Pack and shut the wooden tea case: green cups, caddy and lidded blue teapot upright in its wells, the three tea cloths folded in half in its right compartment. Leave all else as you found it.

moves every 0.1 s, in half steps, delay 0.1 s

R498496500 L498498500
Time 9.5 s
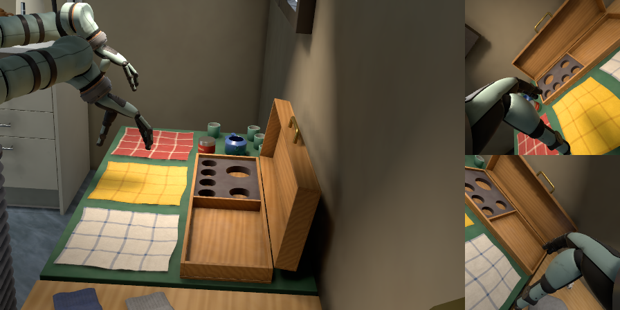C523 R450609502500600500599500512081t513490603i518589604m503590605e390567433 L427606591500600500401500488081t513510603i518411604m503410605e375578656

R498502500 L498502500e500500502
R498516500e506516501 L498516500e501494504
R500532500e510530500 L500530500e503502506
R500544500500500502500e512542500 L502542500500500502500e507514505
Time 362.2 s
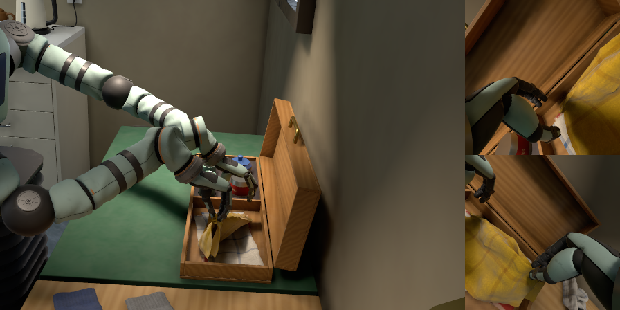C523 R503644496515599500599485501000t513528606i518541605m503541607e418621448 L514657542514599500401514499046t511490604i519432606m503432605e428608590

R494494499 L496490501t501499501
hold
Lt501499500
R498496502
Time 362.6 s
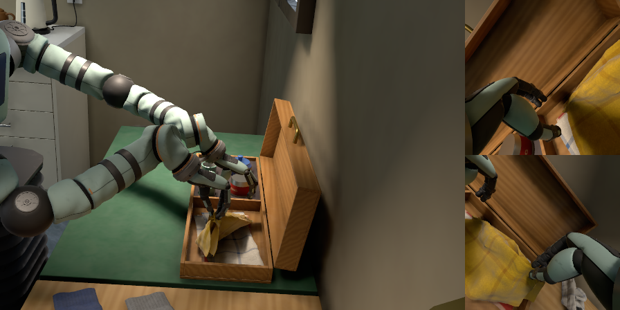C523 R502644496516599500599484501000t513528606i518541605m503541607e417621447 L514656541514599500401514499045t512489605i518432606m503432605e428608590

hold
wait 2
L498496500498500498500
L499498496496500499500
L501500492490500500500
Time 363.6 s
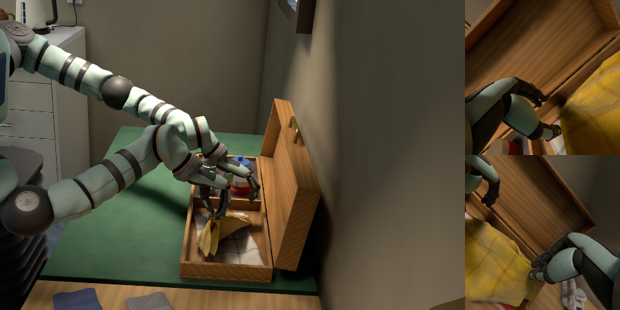C523 R502644496516599500599484501000t513528606i518541605m503541607e417621448 L516658537514598485401514498044t513489604i518432606m503432605e428609589

L502516486484502499500
L500518488486502498500
L499522492488502500500
L497520494490502500500
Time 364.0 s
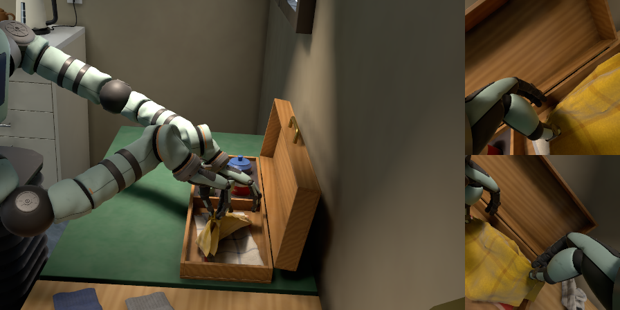C523 R502644496516599500599484501000t513528606i518541605m503541607e417621448 L517663534514596474401514499044t513489604i518432606m503432605e427611586

L495516495492502499500
L495510497494500499500
L496504499
L496500501498500500500
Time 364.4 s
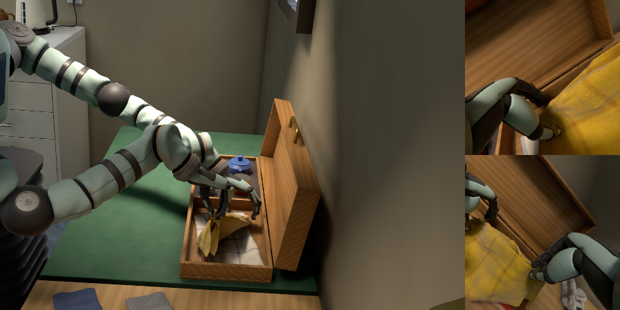C523 R502644496516599500599484501000t513528606i518541605m503541607e417621448 L517667533514594470401515498044t513489604i518432606m503432605e426613584

hold
hold
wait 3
L494494503
hold
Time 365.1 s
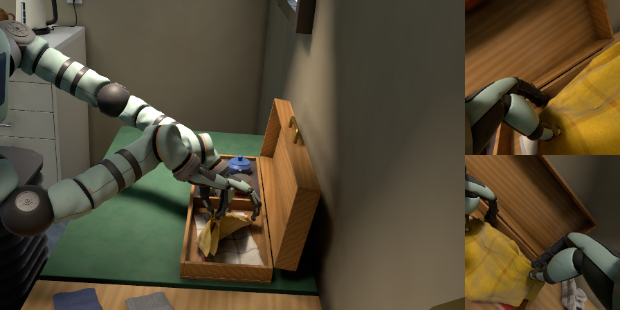C523 R502644496516599500599484501000t513528606i518541605m503541607e417621448 L518667533514594469401514498044t513489604i518432606m503432605e426612584

hold
L494496501
hold
Lt500497500i500503499m500503500
L494496499t500495500i500505499m500505500
L493498497i500505500m500505500
L493498495t500496500i500505500m500505500
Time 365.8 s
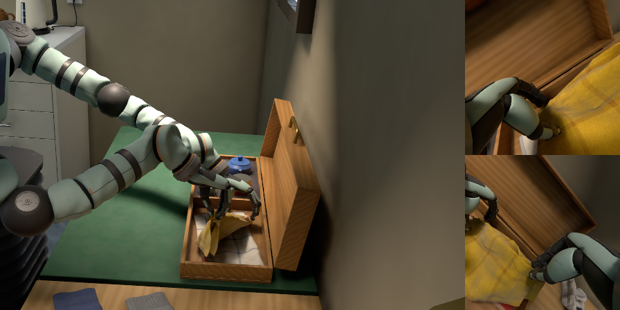C523 R502644496516599500599484501000t513528606i518541605m503541607e417621448 L517667532514594469401514498038t513486604i518435605m503435605e426613584

L495498495t500496500i500504500m500505500
L495498495t500496500i500505500m500505500
L493498495t500496500i500505500m500505500
Lt500496500i500505500m500505500
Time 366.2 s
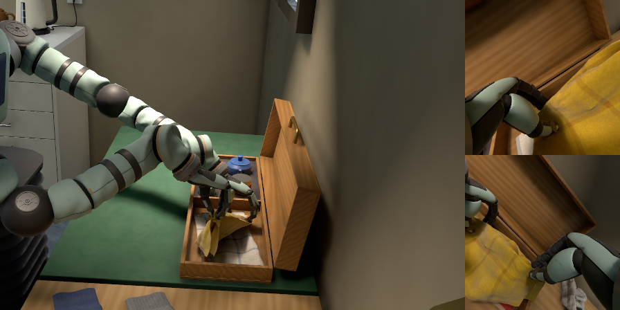C523 R502644496516599500599484501000t513528606i518541605m503541607e417621448 L517667531514594469401514498029t513482604i518440605m503441605e426612582

L494496501t500496500i500505500m500505500
Lt500496500i500505500m500505500
Lt500496500i500505500m500505500
Lt500496500i500505500m500505500
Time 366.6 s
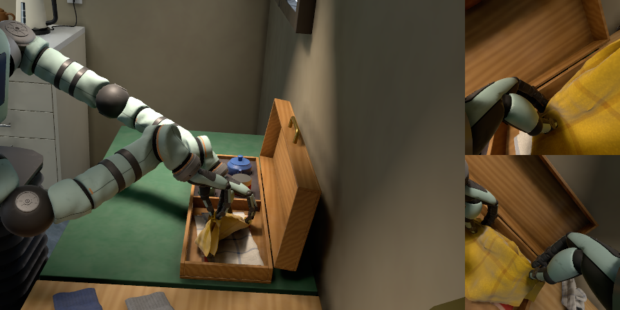C523 R502644496516599500599484501000t513528606i518541605m503541607e417621448 L517667530514594469401514498019t513478605i518446605m503447605e426612582

Lt500496500i500505500m500505500
Lt500495500i500505500m500505500
Lt500495500i500506500m500505500
Lt500495500i500506500m500505500
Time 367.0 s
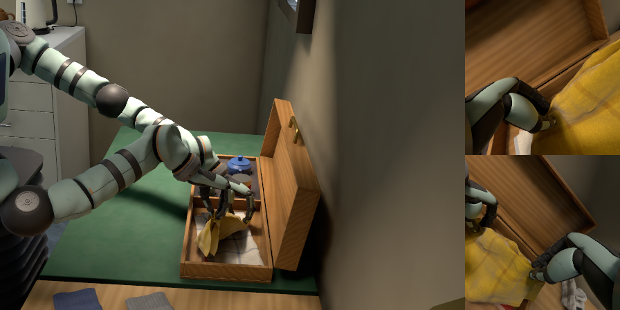C523 R502644496516599500599484501000t513528606i518541605m503541607e417621448 L517667530514594469401514498008t513473605i518452606m503452606e426612582

Lt500495500i500506500m500506500
Lt500495500i500506499m500506500
Lt500495500i500506498m500506500
Lt500493499m500505499
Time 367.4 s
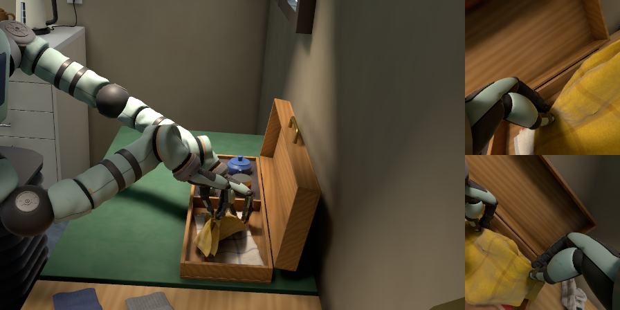C523 R502644496516599500599484501000t513528606i518541605m503541607e417621448 L517667531514594469401514498000t513470605i518457606m503458606e426612582

Lt500493498i499505498m500503498
Lt501488496i499508497m501505497
Lt502483493i498511495m501506496
Lt502482494i498512495
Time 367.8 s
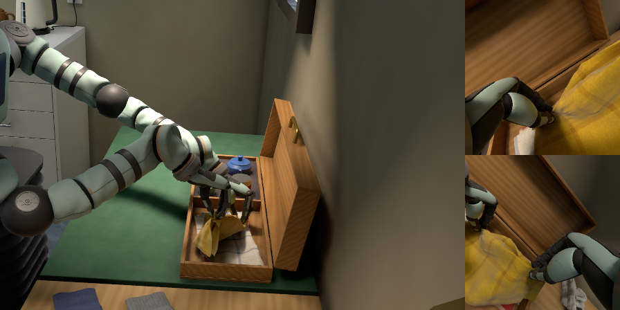C523 R502644496516599500599484501000t513528606i518541605m503541607e417621448 L517667531514594469401514498000t512469605i518459605m504460606e426612582

hold
hold
hold
Lt504482493
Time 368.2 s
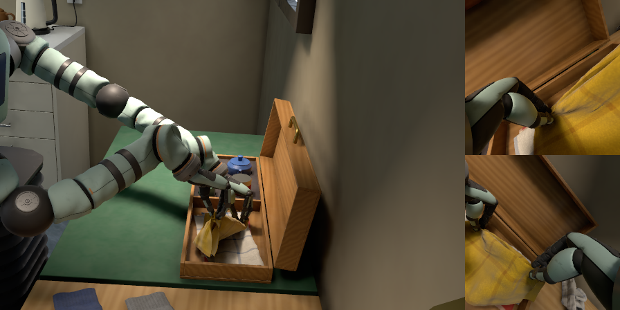C523 R502644496516599500599484501000t513528606i518541605m503541607e417621448 L517667530514594469401514498000t510470605i514458605m504460606e426612582

hold
R496494501 L494492503
R496492501500500498500 L491488506
R494492501501500496500 L487480508502500498500
R490488504503500495500 L484472513504500497500
R490486504503500495500 L480466515506500497500
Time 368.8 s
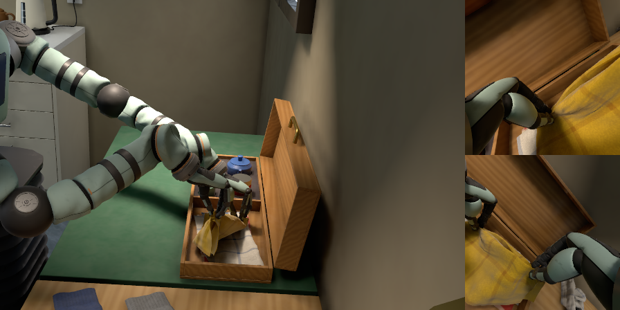C523 R501643496518598501598482501000t513528606i518541605m503541607e417622447 L516665532515594470401515498000t510470605i514459605m504460605e426614588

R488484502503500493500 L478460516505500495500
R488484502503500493500 L479458518505500495500e502496540
R488486504503498493500 L479458518505500495500e502492536
R488484502503498493500 L478460516506498497500e501494530
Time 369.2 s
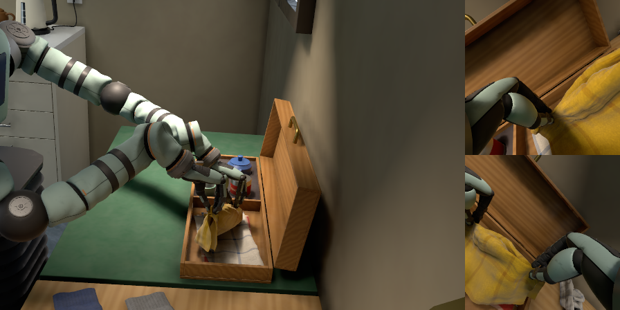C523 R500640497522597503598478501000t513528606i518541605m503541607e415623445 L512657535519595475402519499000t510470605i514459605m504460605e425614598

R488484502503500493500 L478460514504498497500
R488486502505500493500 L476460512505500495500
R488484502505498493500 L471460511505500493500
R488484502505498493500 L469462509505498491500
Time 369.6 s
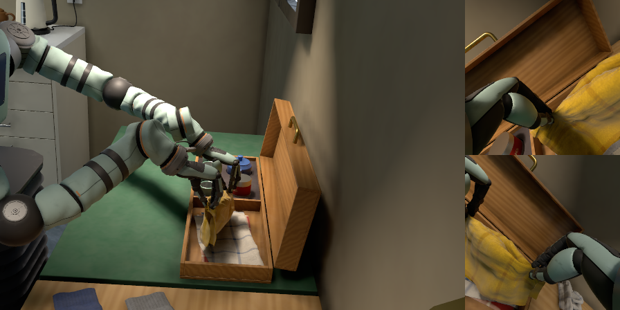C523 R498637497527596507596473501000t513528606i518541605m503541607e413624442 L507648538522595479403522499000t510470605i514459605m504460605e425614605

R488484502503498493500 L469462509505498491500
R488484500503498493500 L469464507505500491500
R490486502505500493500 L468464505505500491500
R490486502503500493500 L468464505505498491500
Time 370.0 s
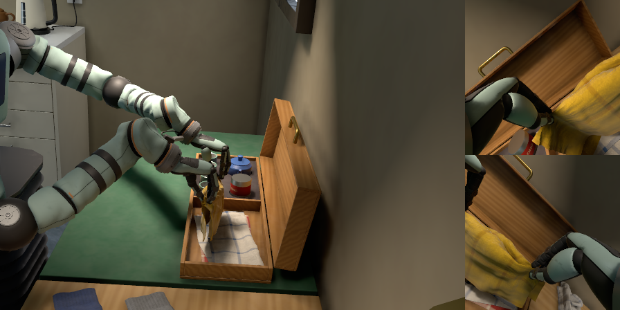C523 R496634497532594510595468501000t513528606i518541605m503541607e411625441 L501640540529594482404530499000t510470605i515459605m504460605e423615610

R488484502503498493500 L469464507503498491500
R488486502503498495500e494496489 L471466507503500493500
R490486502503500495500 L473470506505500493500
R492490501503500495500 L481478505503498493500
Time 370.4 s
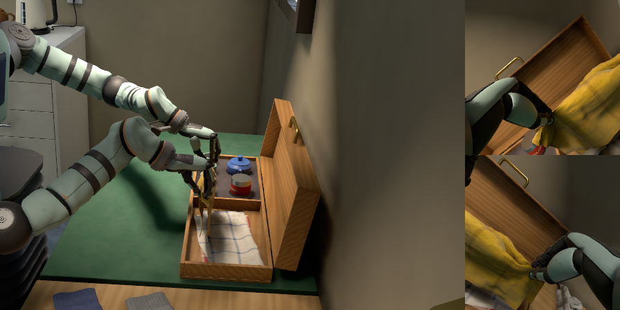C523 R494632498536592513593464501000t513528606i518541605m503541607e410625439 L494633541535592485406535499000t510470605i515459605m504460605e422615613

R494494501 L488486502
L492490501e504492501
R498496500
hold
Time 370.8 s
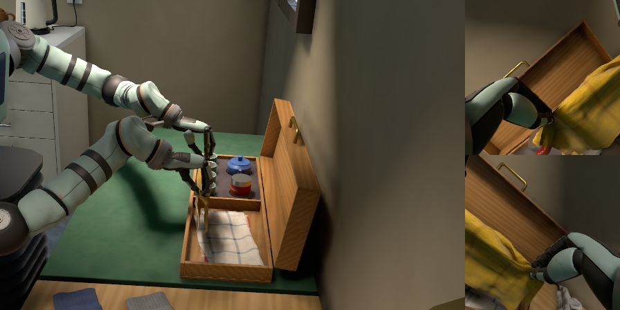C523 R493631498537592514593462501000t513528606i518541605m503541607e409625438 L492631542537592486407537499000t510470605i515459605m504460605e422615614

hold
hold
hold
R498496500 L500498498
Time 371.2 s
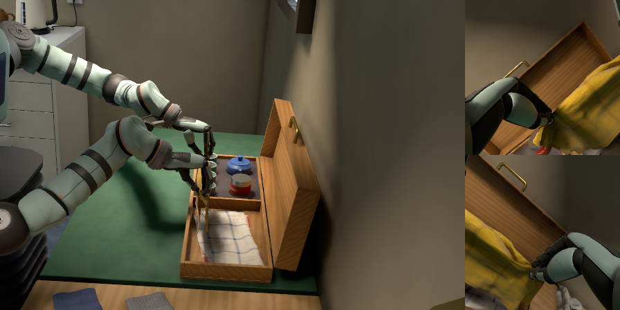C523 R493631498537592514593462501000t513528606i518541605m503541607e409625438 L492631542537592486407537499000t510470605i515459605m504460605e422615614

hold
hold
hold
hold
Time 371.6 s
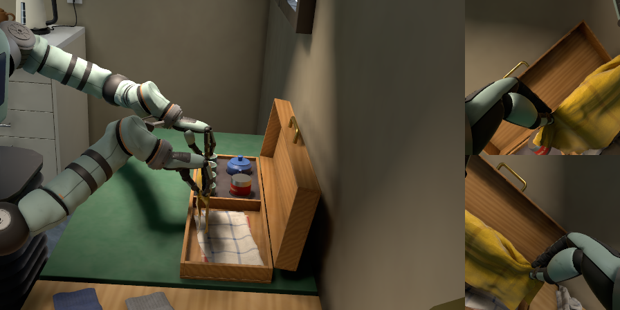C523 R493631498537592514593462501000t513528606i518541605m503541607e409625438 L493631541537592486407537499000t510470605i515459605m504460605e422615613

R490496504 L492498503
R483496505500500502500 L485498505502500502500
R471498507499500504500 L471496509503500504500
R459498511497500507500 L458498513501500506500
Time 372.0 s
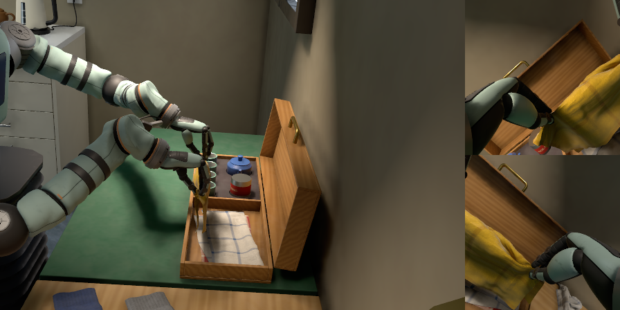C523 R490631498536592514593464501000t513528606i518541605m503541607e408626438 L489631542536592487407536499000t510470605i515459605m504460605e421615615

R448498516497500509500 L448500514501500508500
R442498517498500511500 L442498515502498510500
R440500516498500511500 L440500516502498512500e488508514
R440500516500500510500 L439500514504500512500
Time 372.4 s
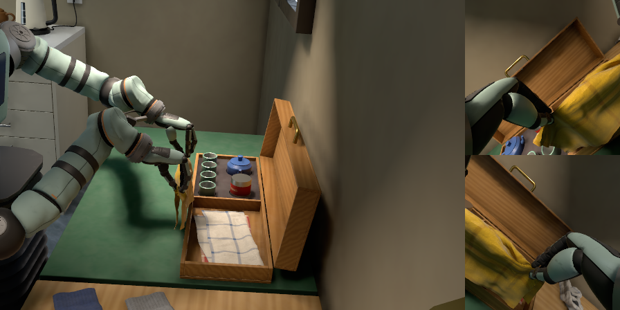C523 R477631502529595512596470501000t513528606i518541605m503541607e406629439 L477632545529595488404529499000t510470605i515459605m504460605e418619618

R441502513498500511500 L441500511504500510500
R441504511498500511500 L441504511502498510500
R441504511500500510500e492512503 L439506510502498510500
R440506508500500510500 L438508508502500512500
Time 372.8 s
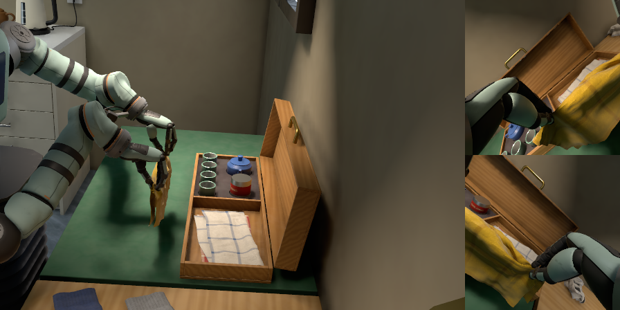C523 R464633504522597511597478501000t513528606i518541605m503541607e404632440 L464633548523597490403523499000t510470605i515459605m504460605e415623620

R440508504498500511500 L440508504502500512500e490514502
R440508504500500510500 L439508502500500510500
R439510502500500510500 L441510501500500510500
R439512500500500510500 L439512500502500512500
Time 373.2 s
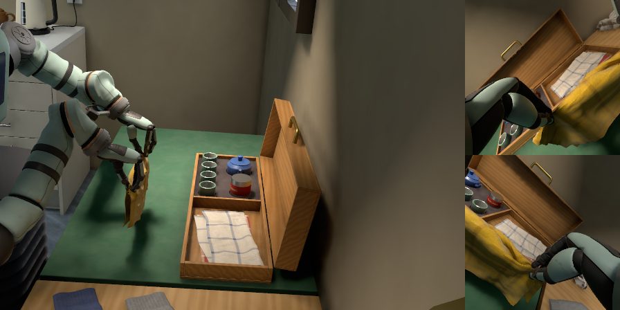C523 R451635505515598511599485501000t513528606i518541605m503541607e400636441 L450635548515598490401515499000t510470605i514459605m504460605e411627620

R441512499500500510500 L439512500502500510500
R443514501500500510500 L443516499500500510500
R458526501500500510500 L460526500500500510500
R478538500500500510500 L478538500501500508500
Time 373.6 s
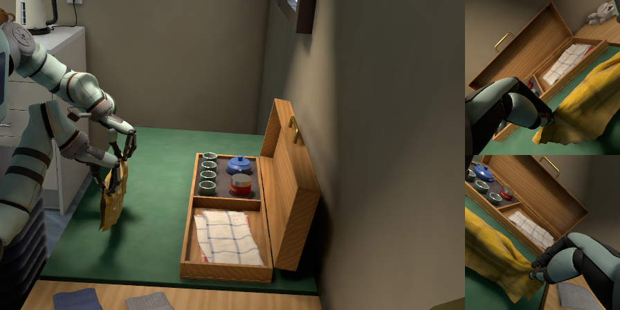C523 R439640504508599511600492502000t513528606i518541605m503541607e394641441 L439640548508599490400508499000t510470605i514459605m504460605e408632619

R504544501 L504544499501500506500
R526546500 L526544500
R536546500 L537546502
R539542502 L539544502
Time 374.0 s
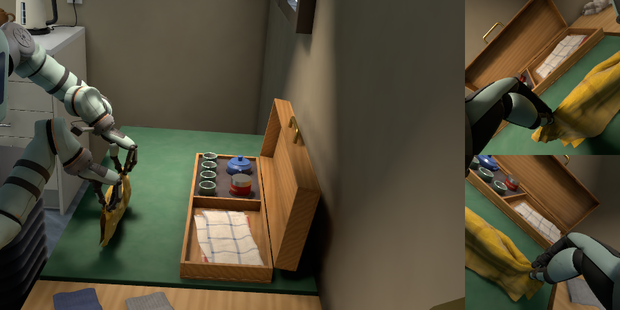C523 R443651504505599511600495502000t513528606i518541605m503541607e390641438 L443651548505599490400505499000t510470605i514459605m504460605e405633622

R541540502 L539540502e504488514
R542538499 L543536501
R546534499e516488497 L547534501
R547530501e521488503 L549530500
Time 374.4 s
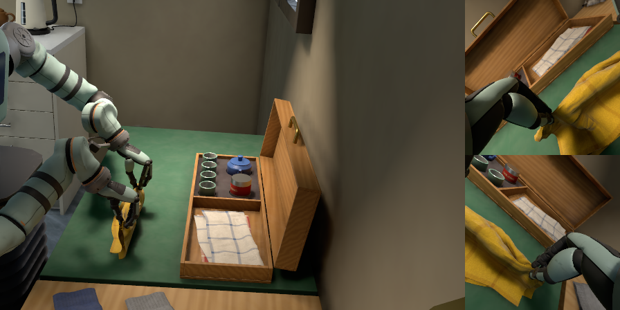C523 R453660505505599511600495502000t513528606i518541605m503541607e392640437 L453660548505599490400505499000t510470605i514459605m504460605e406631623

R549530500 L549530500
R549530500 L547530501
R543526501 L543526501
R537520502 L536520500
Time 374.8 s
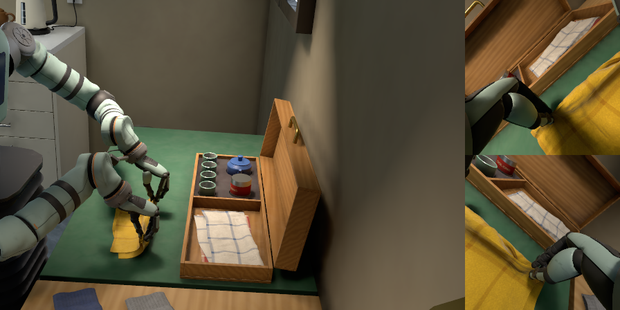C523 R464668505505599511600495502000t513528606i518541605m503541607e396638439 L464668549505599490400505499000t510470605i514459605m504460605e408630621

R524514500 L524514500
R514506500 L514506502
L504500501
hold
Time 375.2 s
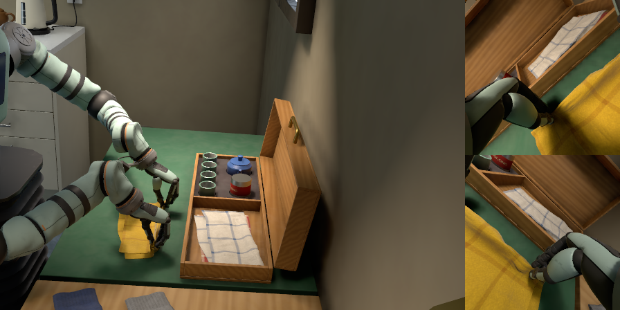C523 R468670505505599511600495502000t513528606i518541605m503541607e398638440 L468670549505599490400505499000t510470605i514459605m504460605e409630620

R498498500
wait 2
Lt504482494
Rt501512496i499499499m500500498 Lt503490496i502505498m500498499
Rt500497498i500513501m500512499 Lt502505499i502490501m499484501
Rt500486499i500522500m500525500 Lt502516499i502479500m500475501
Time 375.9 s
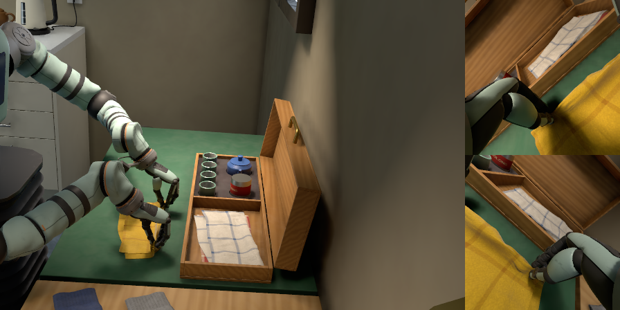C523 R468670505505599511600495502001t513529606i518543606m503542607e398638440 L468670549505599490400505499000t511470605i515459605m504459605e409630620

Rt500482499i500521500m501521499 Lt502518499i502477500m500479500
Rt500485500i500516499 Lt501515500i502481500m500486499
Rt500493500i500507500m500506499 Lt500507500i501491500
Ri500502500
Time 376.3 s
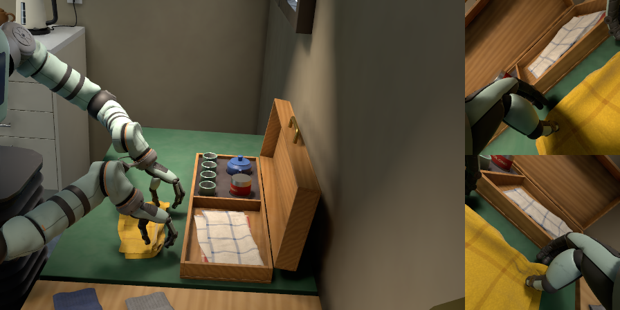C523 R468670505505599511600495502038t513514604i518565605m504564606e398638440 L468670549505599490400505499038t513486604i518436605m503436605e409630620

hold
hold
Lt500499500
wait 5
R498496500
R498494500 L498494500
R498490500 L498492500
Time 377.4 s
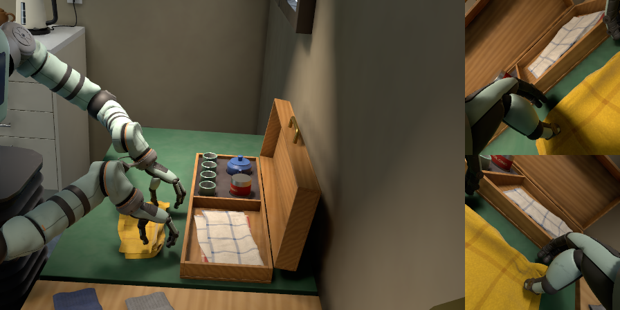C523 R468670505505599511600495502041t513512605i518566606m503566606e398638440 L468670549505599490400505499040t513487604i518434605m503434605e409630620

R498490500 L498490500
R498490500 L498490500
hold
hold
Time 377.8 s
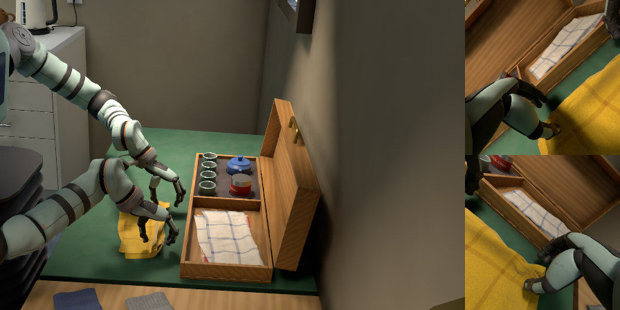C523 R468669505505599511600495502041t513512605i518566606m503566606e398638440 L468669549505599490400505499040t513487604i518434605m503434605e409629621

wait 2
R496494501498500500500 L496494501
R492492499 L490488502
R486486500498500500500 L480482503502500502500e503494504
R480482499496500501500 L472480504504500501500e503494504
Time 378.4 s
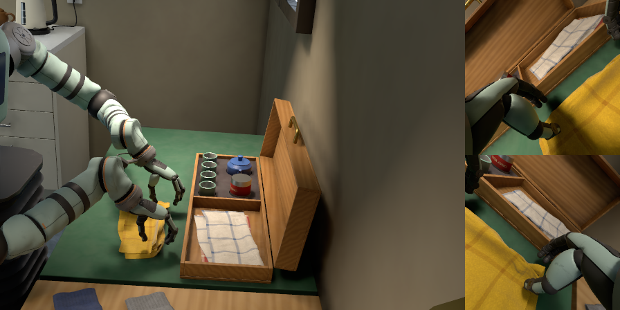C523 R467667505505599510600495502041t513512605i518566606m503566606e398638440 L466667549505599491400505499040t513487604i518434605m503434605e409629621

R473482498494500503500 L465482508504498501500e497500507
R469486497494500503500 L457488511505496503500
R465490497494498503500 L456494513505496503500
R463496498494496503500 L456500515505496503500
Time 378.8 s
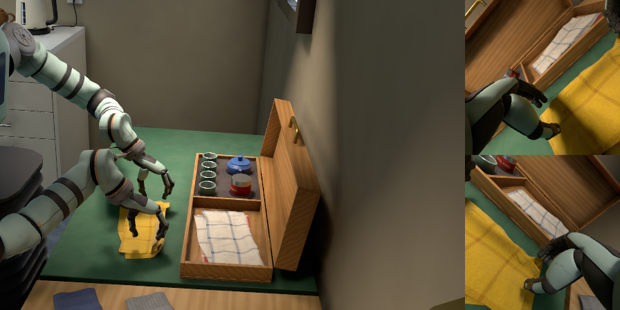C523 R461665504503600506600497502041t513512605i518566606m503566606e396639439 L457665551503600494400503497040t513487604i518434605m503434605e407630623

R463500498494496503500e490500489 L456502515505496503500
R465502497496496503500 L454502516505496503500
R465502497496496503500 L454502516504496501500
R465502499496496503500 L456502515504496501500
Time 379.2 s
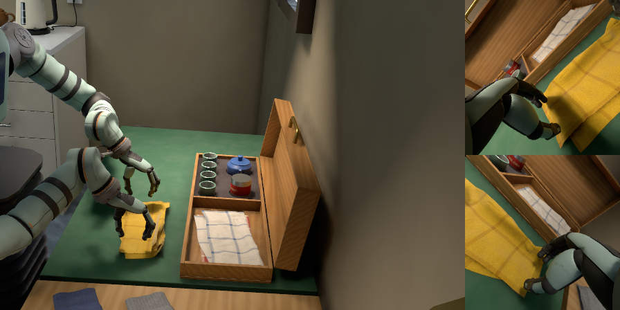C523 R453666503501600503600498506041t513512605i518566606m503566606e393639437 L448666555502600497400502494040t513487604i518434605m503434605e402634626

R467502499496496501500 L460502515505496503500
R471500499496496501500 L468500513
R479500497 L477498508502498502500e493502507
R490498500498498502500 L485500505
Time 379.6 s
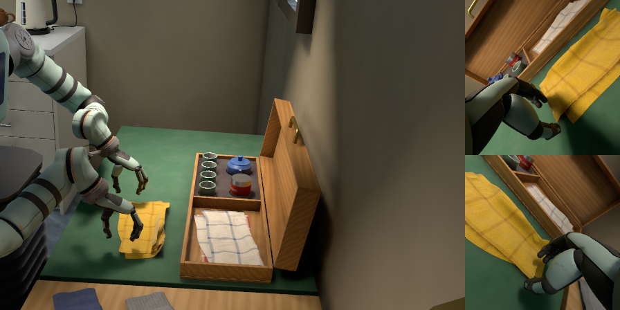C523 R447666503501600500600499508041t513512605i518566606m503566606e390640436 L440666558501600499400501491040t513487604i518434605m503434605e398636627

R496498501
hold
L498496500
hold
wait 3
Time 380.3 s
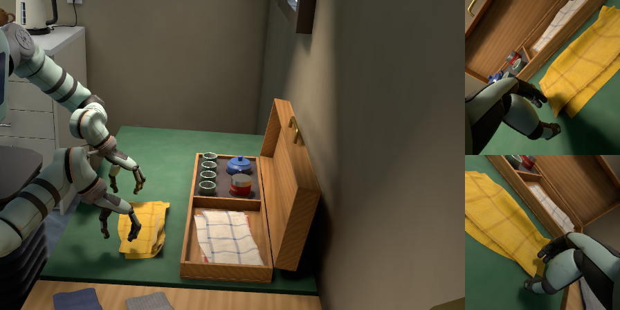C523 R446666503500600500600500509041t513512605i518566606m503566606e390640436 L440666558500600500400500491040t513487604i518434605m503434605e398636627

R500498498
hold
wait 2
R500498500500500498500 L500498500500500498500
R502500500499500496500 L504500499
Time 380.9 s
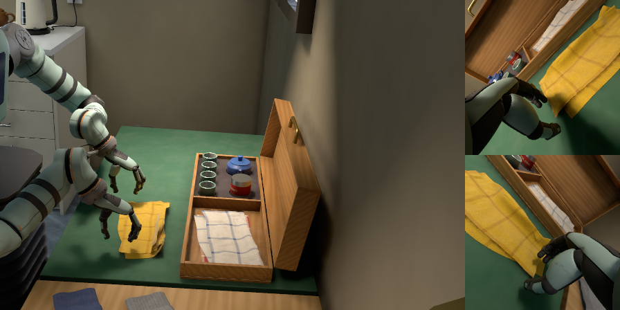C523 R447667502500600500600500509041t513512605i518566606m503566606e390640436 L440666558501600500400501491040t513487604i518434605m503434605e398636628

R506502499501500494500 L508502499501500494500
R510502496501500492500 L512504500501500492500
R514504496501500492500 L514506500500500490500
R515506495502500489500 L518506499502500489500
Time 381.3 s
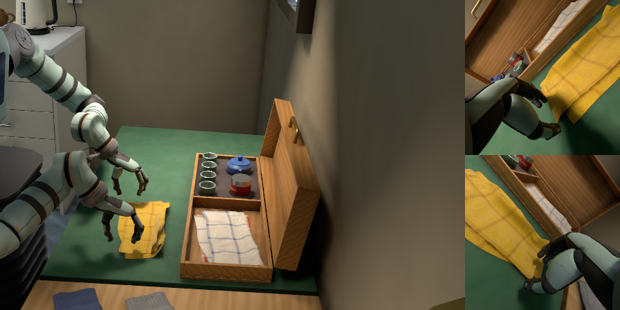C523 R450668502506600500599494509041t513512605i518566606m503566606e389640435 L443668558506600500401506491040t513487604i518434605m503434605e398635628

R515506495502500488500 L518506499502500489500
R515506495500500488500 L518506499500500488500
R514506496500500490500 L516504499500500490500
R510504496501500492500 L514504500501500492500
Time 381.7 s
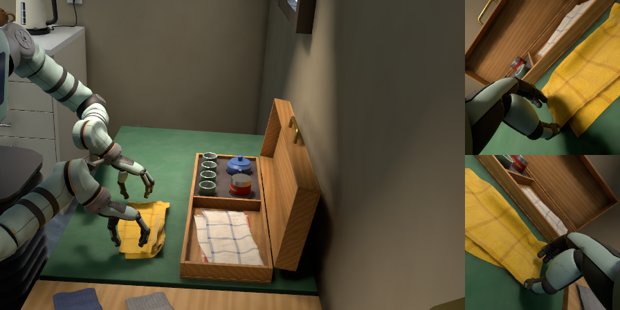C523 R454670501514599501599486509041t513512605i518566606m503566606e388639433 L448670557514599502401514491040t513487604i518434605m503434605e399635627

R508502499501500494500 L510502498499500494500
R504500499501500496500 L504500499499500496500
R500498500
hold
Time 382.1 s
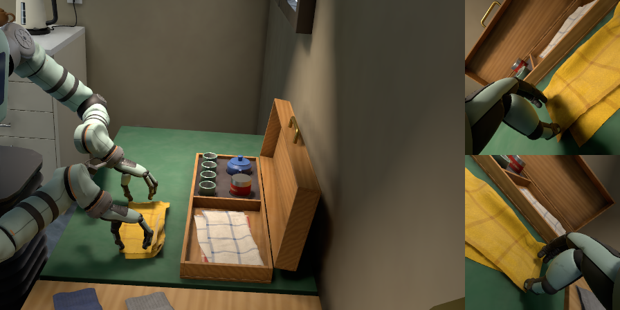C523 R455671500517598502598483509041t513512605i518566606m503566606e388639433 L449671557517599501402517491040t513487604i518434605m503434605e400635627

hold
R498498500 L500500500
R500502500 L500502500
R500506500 L498504500
R498504500 L498506500
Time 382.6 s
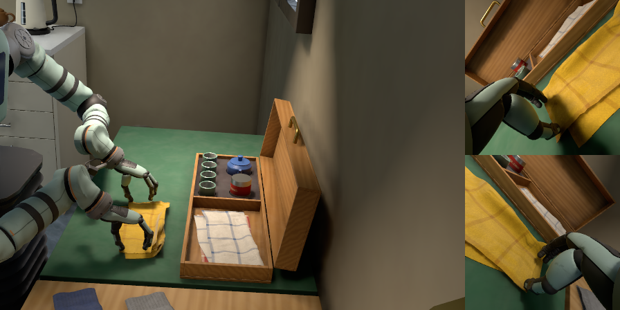C523 R455672500517598502598483509041t513512605i518566606m503566606e388640433 L450672557517599502402517491040t513487604i518434605m503434605e399635627

R498502500 L498506500
L498502500
R498498500
R498498500 L500498500
R498500500 L500500500
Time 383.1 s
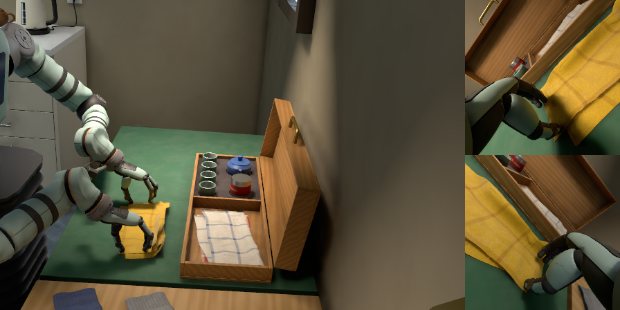C523 R455672500517598502598483509041t513512605i518566606m503566606e387640433 L450673557517599501402517491040t513487604i518434605m503434605e399635627

R500500500
R500500500 L498500502
hold
R498500502t500501500
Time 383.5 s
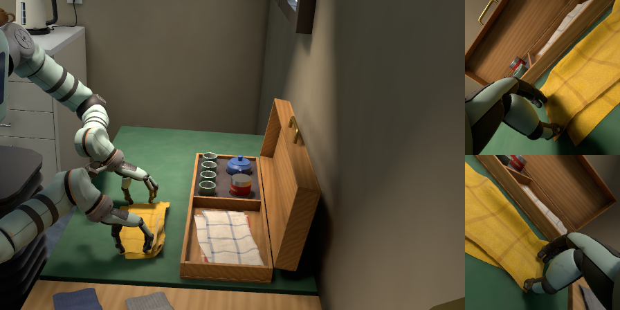C523 R455673500517598502598483509041t513512605i518566606m503566606e387640433 L450673557517599501402517491040t513487604i518434605m503434605e399635627

L500500500
Rt500501500
Lt500501500
hold
R498500500 L498500500
R496500499 L494500501
R492500499 L492500499
R488500500 L490500500t500502501
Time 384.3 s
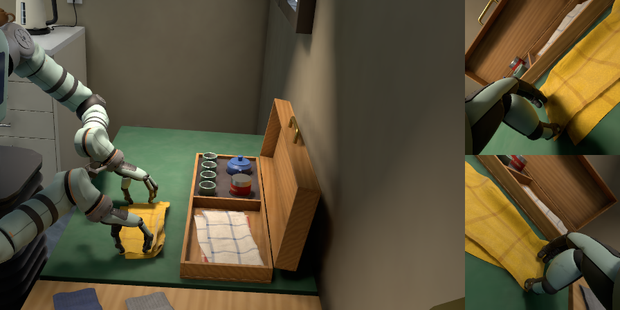C523 R455673500517599502598483509039t513514605i518566606m503566606e387640433 L449673557517599501402517491039t513485604i518434605m503434605e399635627

R486500498t500499500 L486500498
R486500498 L484500499t499504501
R484502499t500496500 L482502499t499506501
R484502499t500495500 L482502499t499507501
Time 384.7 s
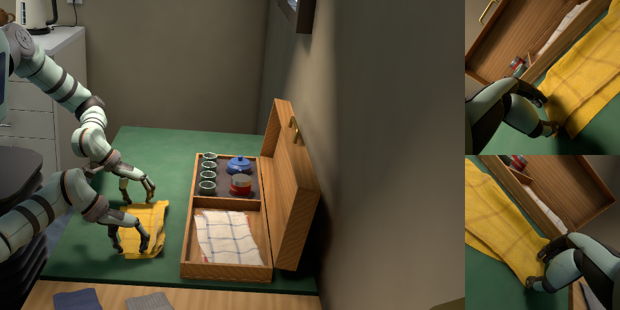C523 R453673500517598502598483509036t513517604i518566606m503566606e385641432 L447673557517599501402517491036t513482604i518434605m503434605e397637627

R484502499t500493501 L481502497t499509501
R484502499t500492501 L483502497t499511501
R484502499t500491501 L484502499t500512500
R486502498t500489501 L484502499t500513500
